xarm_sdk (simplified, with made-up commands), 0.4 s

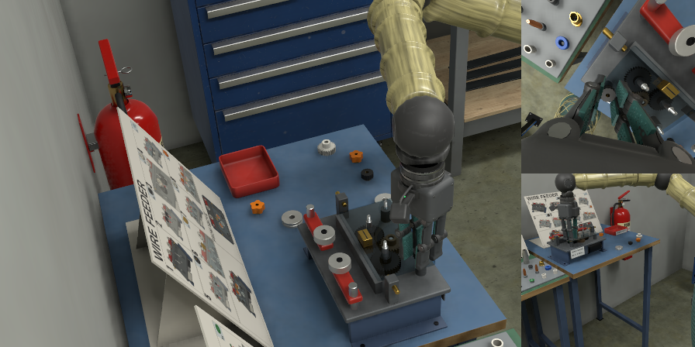R 776 -78 129, 1 1 -100, 10 -99 -1, 21. Camera 1401 611 1009, -37 -70 -61, -84 54 -11
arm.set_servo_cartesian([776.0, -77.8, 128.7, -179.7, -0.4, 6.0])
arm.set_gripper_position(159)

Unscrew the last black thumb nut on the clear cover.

arm.set_servo_cartesian([774.7, -79.4, 128.4, -179.7, -0.3, 55.2])
arm.set_gripper_position(0)
